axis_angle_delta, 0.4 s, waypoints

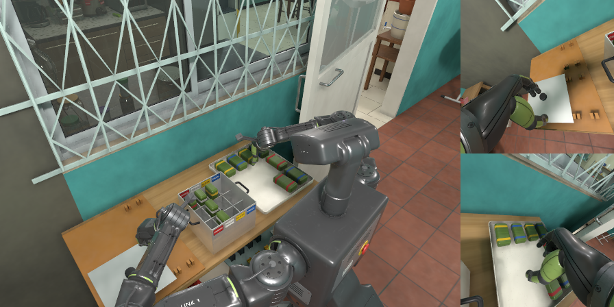R 519 -285 187, 14 5 -99, 67 -74 6, 39, tips 15 10 124, 15 83 125, 6 43 74, -10 40 66, -22 40 59. L 432 283 218, 1 0 -100, -96 -28 -1, 50, tips 15 -14 124, 24 -79 125, 7 -79 125, -10 -40 66, -22 -39 60. Base. Camera -184 574 1089, 55 -56 -62, -72 -70 -1

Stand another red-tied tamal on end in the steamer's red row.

right position: -1.3 -10.5 -1.7; rotation: 0.05 0.05 -1.00 21.0; gripper: 3.8; thumb: 0.0 0.0 0.0; index: 0.0 0.1 0.0; middle: 0.0 0.0 0.0; ring: 0.0 0.0 0.0; little: 0.1 -0.1 0.1
left position: 0.0 0.0 0.0; gripper: 5.0; thumb: 0.0 0.0 0.0; index: 0.0 0.0 0.0; middle: 0.0 0.0 0.0; ring: 0.0 0.0 0.0; little: 0.1 0.0 -0.1
base: 0.0 0.0 0.0
